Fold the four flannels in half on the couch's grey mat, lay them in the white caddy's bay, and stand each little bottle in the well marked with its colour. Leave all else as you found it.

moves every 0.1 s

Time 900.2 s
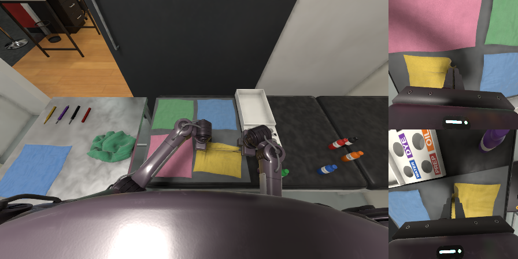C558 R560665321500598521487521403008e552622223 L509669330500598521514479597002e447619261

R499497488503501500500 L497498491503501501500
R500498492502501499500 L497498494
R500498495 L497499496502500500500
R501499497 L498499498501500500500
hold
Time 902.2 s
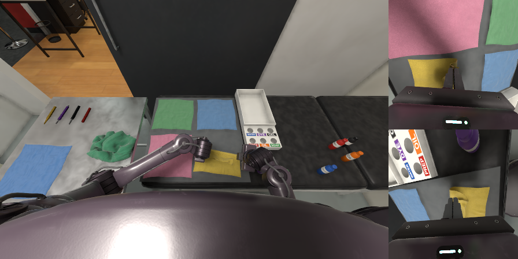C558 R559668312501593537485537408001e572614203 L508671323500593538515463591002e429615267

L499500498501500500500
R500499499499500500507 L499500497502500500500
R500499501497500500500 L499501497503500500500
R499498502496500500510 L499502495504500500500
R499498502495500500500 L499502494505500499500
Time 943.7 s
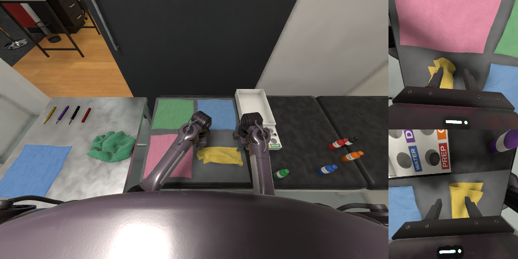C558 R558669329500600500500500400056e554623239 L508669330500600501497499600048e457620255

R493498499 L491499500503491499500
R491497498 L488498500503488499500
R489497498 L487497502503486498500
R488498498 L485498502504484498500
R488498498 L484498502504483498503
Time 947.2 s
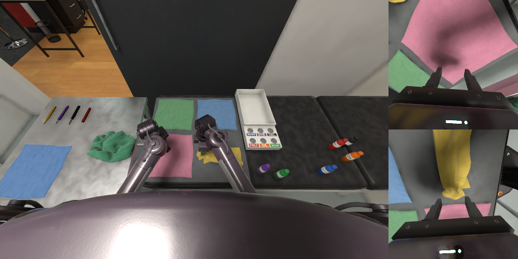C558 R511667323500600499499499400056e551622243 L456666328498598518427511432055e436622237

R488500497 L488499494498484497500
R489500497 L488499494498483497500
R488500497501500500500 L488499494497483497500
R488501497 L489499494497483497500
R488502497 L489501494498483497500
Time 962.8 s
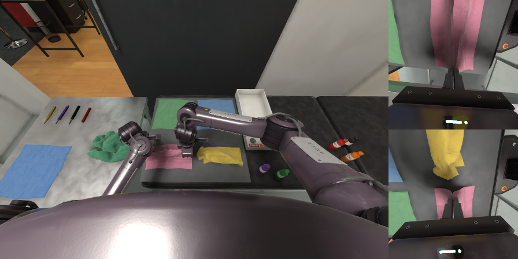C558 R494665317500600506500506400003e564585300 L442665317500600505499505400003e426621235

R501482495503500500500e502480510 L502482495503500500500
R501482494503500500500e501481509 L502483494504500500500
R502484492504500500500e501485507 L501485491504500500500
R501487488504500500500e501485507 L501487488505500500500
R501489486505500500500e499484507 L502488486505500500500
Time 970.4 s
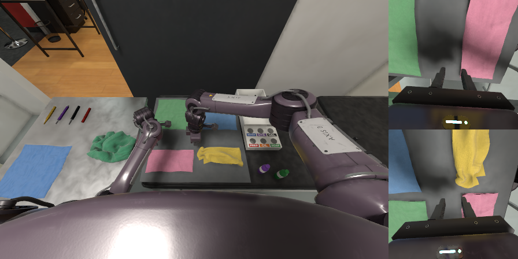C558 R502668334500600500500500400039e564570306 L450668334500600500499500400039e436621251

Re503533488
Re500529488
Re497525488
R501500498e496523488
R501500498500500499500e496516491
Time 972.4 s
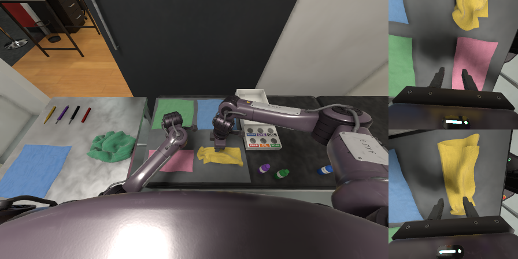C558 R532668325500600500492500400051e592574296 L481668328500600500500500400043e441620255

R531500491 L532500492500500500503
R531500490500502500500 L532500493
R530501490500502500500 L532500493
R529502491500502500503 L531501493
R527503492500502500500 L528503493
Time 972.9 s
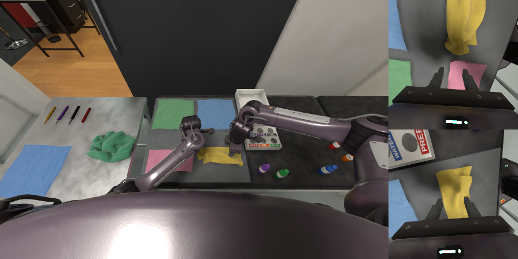C558 R549669321500600500488500401054e606572286 L499669325500600500500500400046e449620258

R523504493 L525504494
R513503495 L514503496
Le503501494
hold
L498499499e499502493
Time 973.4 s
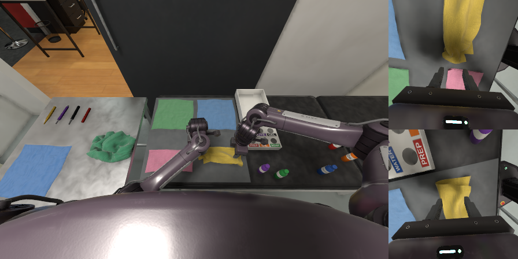C558 R554670319500600500488500401054e610571282 L504670323500600499500499400046e453620257

R503501498 L504500499e502502493
R510503496 L511504496
R511504495500501500500 L512504496
R508504496 L508503497
R503502498 L504501499
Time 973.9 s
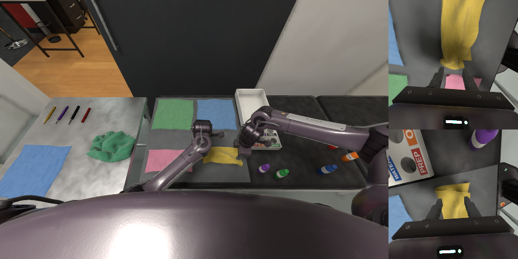C558 R558672318500600500487500401054e612571280 L509672322500600499500499400046e455620255

hold
hold
hold
L499500499
R499499499 L498500499
R498499499 L497500499
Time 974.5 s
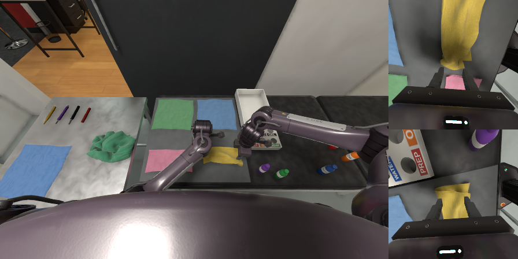C558 R558672318500600500487500401054e612571279 L509672322500600500500500400046e455620255

hold
hold
hold
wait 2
Le499501496
hold
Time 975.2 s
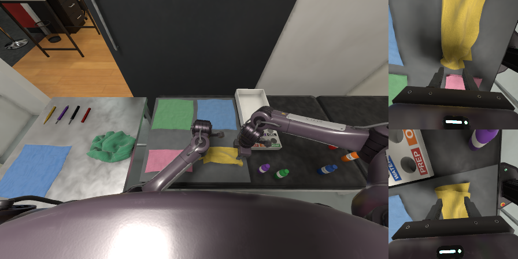C558 R558672318500600500487500401054e612571279 L509672322500600499500499400046e455620253

hold
R499500499 L500500499e500500496
R499501499 L500501499
R499504499 L499504499
R499507499 L499507499
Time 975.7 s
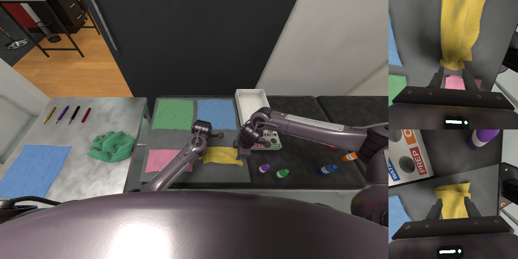C558 R558674318500600500487500401054e612571280 L509674322500600499500499400046e454621252

R499509499 L499509499
R498510499 L499510499
R498511500e495503504 L500511499
R499511499e495503504 L499512499
R499510499 L499511499
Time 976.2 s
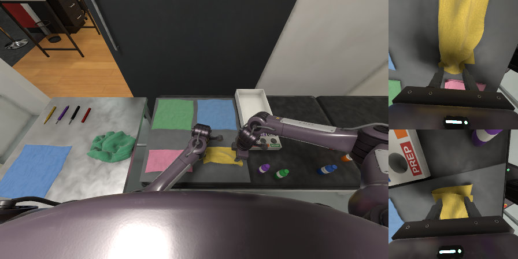C558 R557680318500600500487500401054e610573281 L509680322500600499500499400046e456621250

R499508499 L499509499
R499506500 L500506500
R499505499 L499505499
R499504499 L499504499
R499503499 L499503499
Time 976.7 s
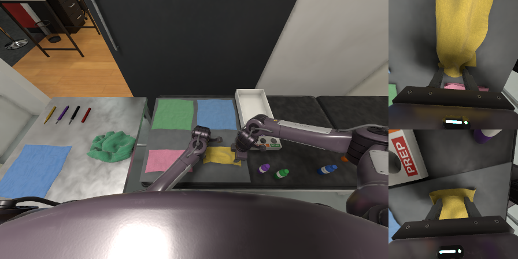C558 R557684318500600500487500401054e609575281 L509684322500600499500499400046e457621250

L499502499
R500502499 L499502499
hold
L499502499
R500501499500500500492 L499502499500500500495
hold
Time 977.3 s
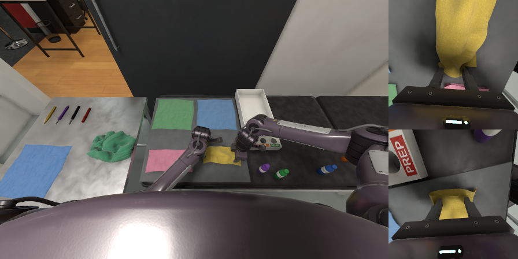C558 R557684318499600500487500401054e609576281 L509684323500600500500500400046e458621250

L499502499500501501493
R500501499501500499490 L499502499499501501504
L499502498499500500500
R500501499500500500503
hold
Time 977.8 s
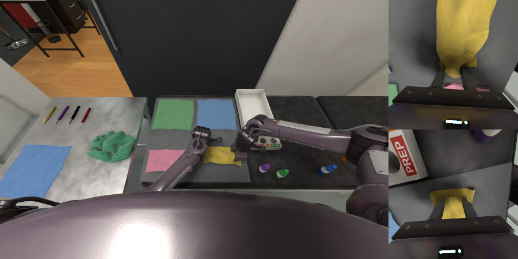C558 R557684318500600500487500401043e609576281 L509684323500600501499501400040e457621250

hold
R500501499500500500494 L499502498499500500492
hold
hold
hold
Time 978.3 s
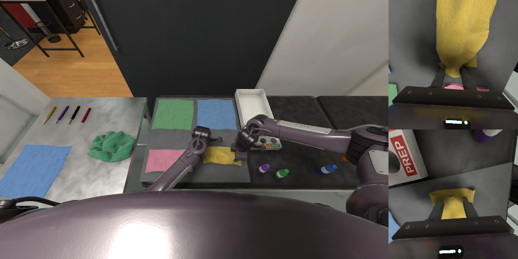C558 R557684318499600500487500401044e609576281 L509684323500600501500501400033e458621250

hold
hold
R500501499500500500490 L499502498499500500494
R500501499500500500490
R500500499500500500503
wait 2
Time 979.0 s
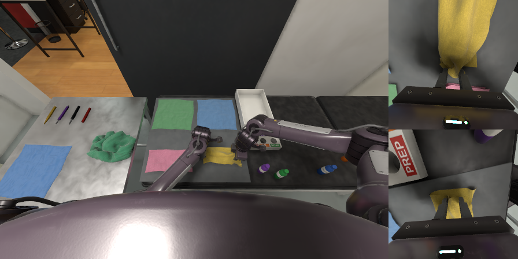C558 R557684318499600500487500401027e609576281 L509684323500600500500500400026e458620250

R500501499501500499493 L498502498500501501494
hold
hold
R500501499500500500504
hold
hold
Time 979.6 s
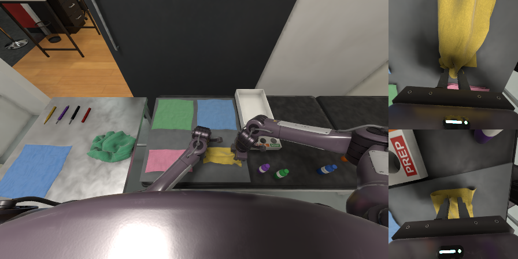C558 R557684318500600501488501401021e609576281 L509684323500600500499500400020e457621250

R500501500500501500491 L499502498500500500492
hold
R499500499500500500490
hold
R500501500
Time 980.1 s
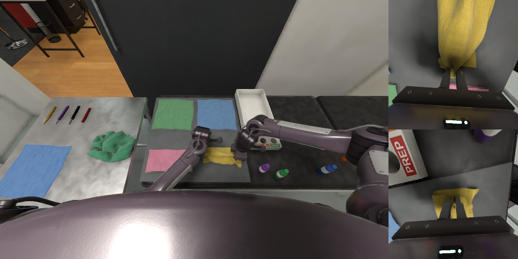C558 R557684318500600500487500401012e609576281 L509684323500600500499500400013e457621250

hold
hold
R500501500500500500494 L498502500500500500494
R500501499500500500494 L498502500500500500494
L498501499500500500495
hold
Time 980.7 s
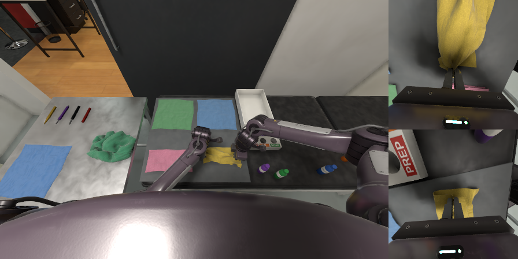C558 R557684319499600500487500401004e609576281 L509684323500600500499500400004e457621250

hold
hold
hold
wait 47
R500498499 L498500500
R500496500 L498497500
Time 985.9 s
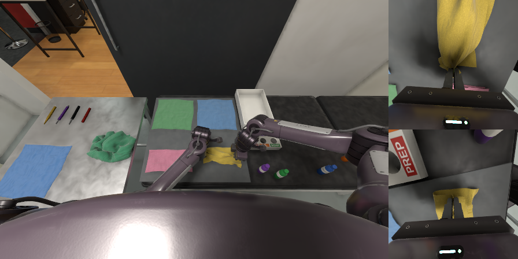C558 R557684318499600500487500401004e609575281 L509684323500600500499500400003e457621250

R499492501501500499500 L498492499
R499487501502499499500 L499487499501500500500
R500483500 L499483499502500500500
R500480500501498500500 L499480499502500500500
R499478501502498500500 L499478499502500500500
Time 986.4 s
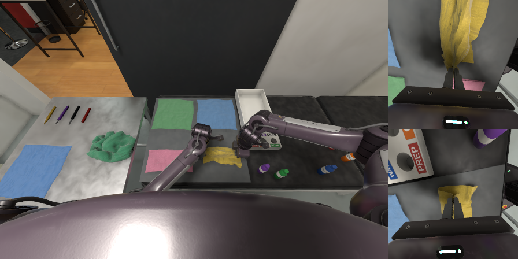C558 R557677319500600502489502401003e611572280 L509677322500600502499502400003e454621250

R499477502502498500500 L499477500
R499476502502498500500 L498477500502500500500
R500476502502498500500 L498476499502500500500
R500477500502498500500 L498476498502500500500
R500476500503498500500e505488498 L499476498503500500500
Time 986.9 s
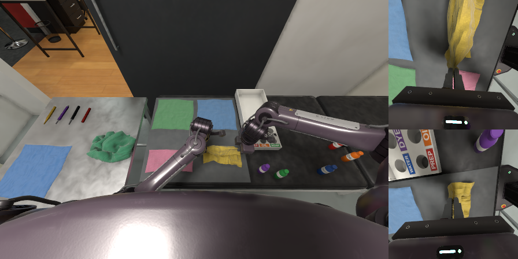C558 R557662320499600507494507400003e615567278 L508662322500600507499507400003e449621253

R499476499504498499500 L499477498504500500500
R499477499504499499500 L498477497504500500500
R500477498505499500500 L498476496505500500500
R500476497506498500500 L498477495506500500500
R500477496506498499500 L498477495506499500500e489498507
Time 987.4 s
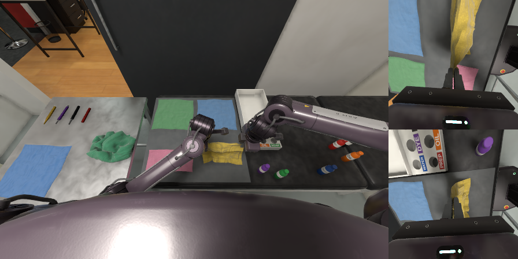C558 R558649319500599517497517401003e619561274 L508650320500599517499517401003e442620258

R499477497506498499500 L498477495506500500500
R499477496506499500500 L498477494506500500500
R500477494506499500500 L498477493506500500500
R500478493507499499500 L498478492507500500500
R500479492507500499500 L498479491507500500500
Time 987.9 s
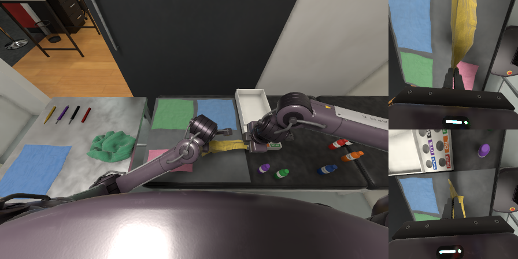C558 R558637317500596529499529404003e623557268 L507637317500596529499529404003e434617264

R500480491507500500500 L498481491507500500500
R500482491507500500500 L499482491507500500500
R500485492506500499500 L499484492506500500500
R500488493505500499500 L498488493504500500500
R499491495503500500500 L498492495503500500500
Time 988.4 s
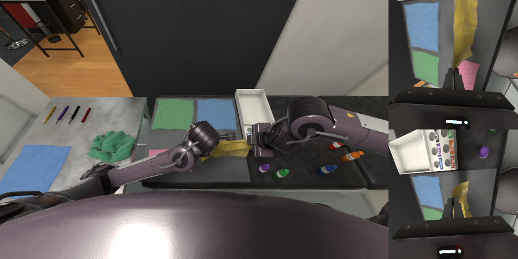C558 R558629313500592540499540408003e626554262 L507629313500592539499539408003e428613271

R500494497502500500500 L499495497
R500497498 L499497498501500500500
L499499499
hold
hold
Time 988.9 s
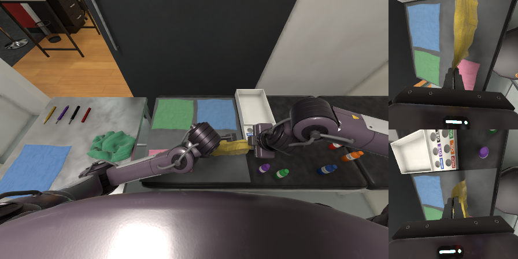C558 R558628312500591541499541409003e627554261 L507628313501591541499541409003e427612272

hold
hold
hold
hold
hold
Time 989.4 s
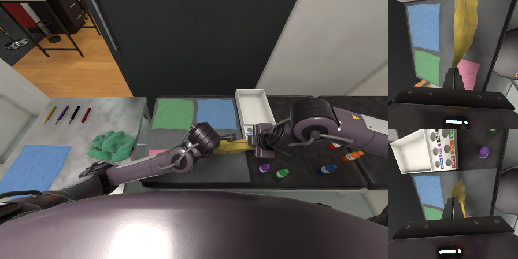C558 R558628312500591541499541409003e627554261 L507628313501591541499541409003e427612272

hold
hold
hold
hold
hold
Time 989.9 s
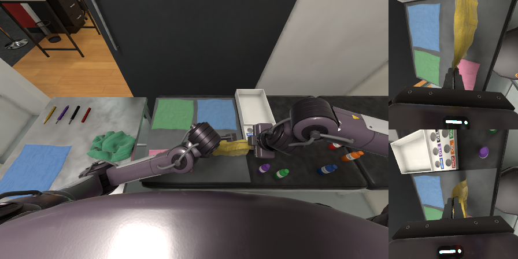C558 R558628312500591541499541409003e627554261 L507628313501591541499541409003e427612272

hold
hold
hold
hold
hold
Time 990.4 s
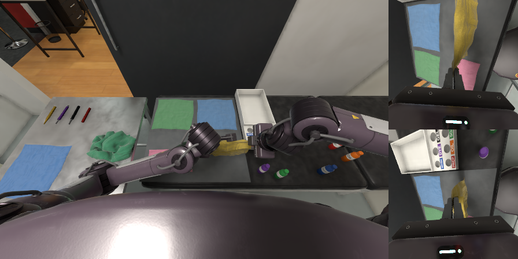C558 R558628312500591541499541409003e627554261 L507628313501591541499541409003e427612272

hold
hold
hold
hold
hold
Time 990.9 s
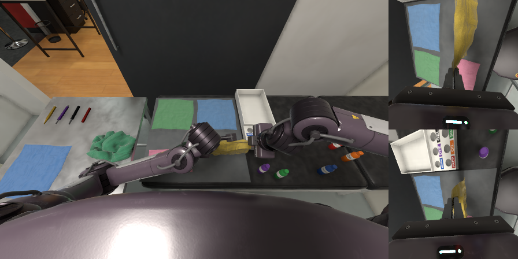C558 R558628312500591541499541409003e627554261 L507628313501591541499541409003e427612272

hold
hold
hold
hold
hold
Re498495502
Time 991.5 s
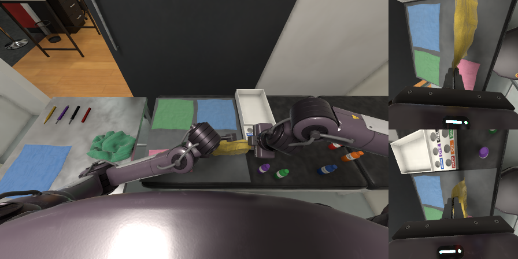C558 R558628312500591541499541409003e627554261 L507628313501591541499541409003e427612272

R500501500e499494502 L498501499e499494498
Re500493500 Le498491496
Re500492500 Le498489494
Re499490500 L499501499e498487492
Re499488500 Le497485492
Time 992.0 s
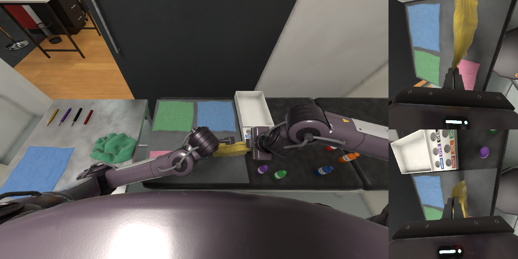C558 R558634313500591541499541409003e627555261 L507634313500591541499541409003e426613270

Re499487500 Le497484492
R499501499e499487499 Le498484492
Re499488500 Le498484492
Re499489500 Le499486493
R500500499e499491500 L498501499e499488494
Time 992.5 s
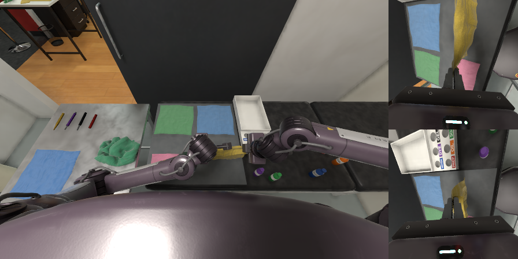C558 R558644313500591541499541409003e626558260 L507644313500591541499541409003e424614266

Re499493500 Le500491495
L499500500
Re499498501 Le501497498
hold
hold
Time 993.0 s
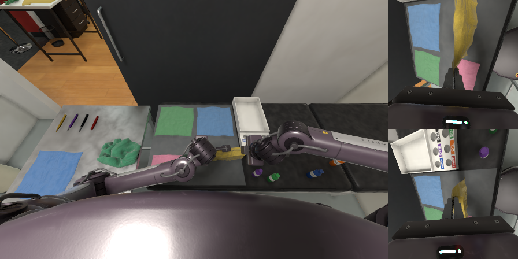C558 R558648313500591541499541409003e626560260 L507648313500591541499541409003e424614265

L498500499
hold
hold
R500499498
R500500496 L499500496
R500500493 L499500492
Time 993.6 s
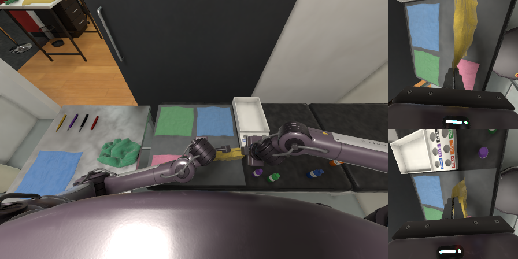C558 R558648312500591541499541409003e627559259 L507648312500591540499540409003e423614265

R501500487499500499500 L499500488
R501501483 L499500484499500500500
R501501482499500500500 L499501483
R502501482499500500500 L499501482499499501500
R502501482499500499500 L499501481
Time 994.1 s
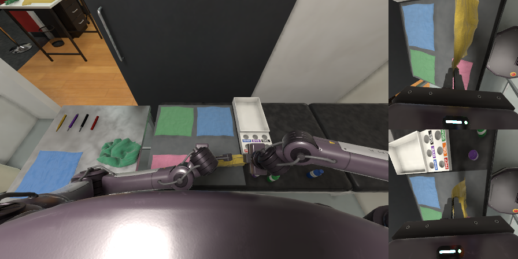C558 R558648304500592539499539408003e628559255 L508648304500592539499539408003e422613268

R502501482499500499500 L499501482499500500500
R502502482499501499500 L499502483498500500500
R502503483499501499500 L499503483
R502507486498500499500 L499507485498500500500
R502511489 L499511489498500500500
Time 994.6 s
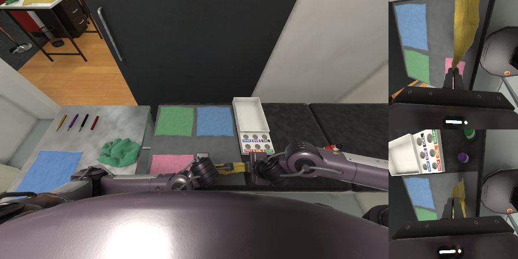C558 R559651295500593537500537407003e629558251 L508651295500593537499537407003e421612268

R501515492498500500500 L498514492498500500500
R501516495497500500500 L498516495498500501500
R500516498497500499500 L498516499497500501500
R501515502497500499500 L498516502497500500500
R501515505497500500500 L498515505497500500500
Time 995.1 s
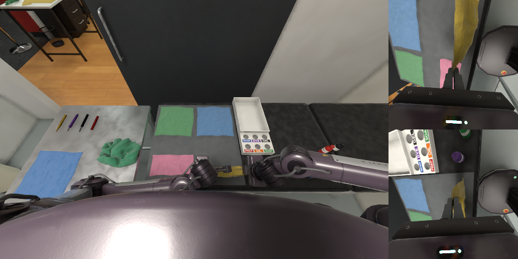C558 R559659294500595532500532405003e628561253 L508660295500595532499532405003e421615262

R501515507497501500500 L498514507497500500500
R501515508496501499500 L498514508497499500500
R501514509496500499500 L498514509496499500500
R501513510496500499500e494506516 L498514510496500500500
R501512510496500499500e493505517 L498513510496500501500
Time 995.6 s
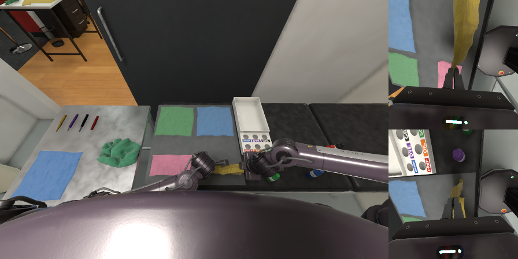C558 R559666299500597526499526403003e625565260 L508666299500597526500526403003e426619251

R501512511496500499500 L498512511496500501500
R501512511496500500500 L498512511496500500500
R500511511496500500500 L498512511496500500500
R501511511496500499500 L498512511496500500500
R501511511496500499500 L498512511496500500500
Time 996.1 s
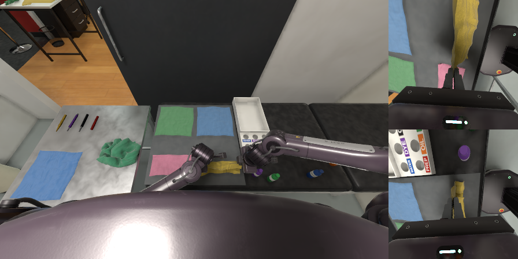C558 R559674306500598517500517402003e621568267 L508674307500598517500517402003e435622245

R500511512496500499500 L498511511496500500500
R500511512495500499500 L497511511496500500500
R501511511495501500500 L498512510496500500500
R501511511496501500500 L498512510495500500500
R501512511496500499500 L498512511495500500500
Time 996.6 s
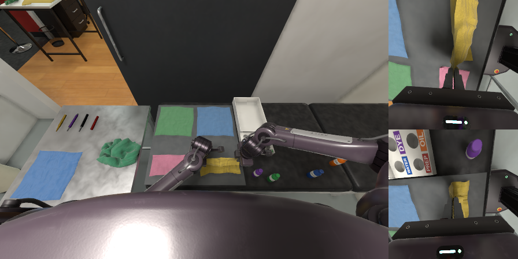C558 R559680313500600509499509400003e616572274 L508680313500600509499509400003e445623243

R501512511496500499500 L498511511496500500500
R501511511496500499500 L498511511496500501500
R500510511496500499500 L498511511496500501500
R500510510496500500500 L498511510496500500500
R501508507497500500500 L498508507497500500500
